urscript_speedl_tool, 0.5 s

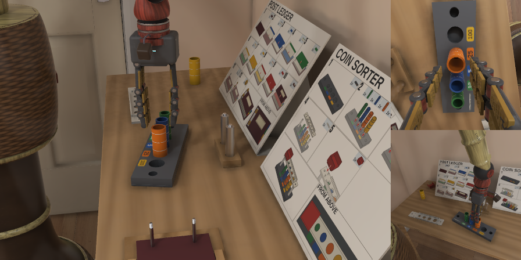R -88 434 996, 0 100 0, -99 0 11, 46. Base. Camera 1302, -1 43 90, 100 3 0

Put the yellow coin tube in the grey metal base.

speedl(in_tool([-0.214, -0.008, -0.060, 0.00, 0.00, 0.00]), a=5)
rq_move(148)
set_base([0.000, 0.000, 0.000])
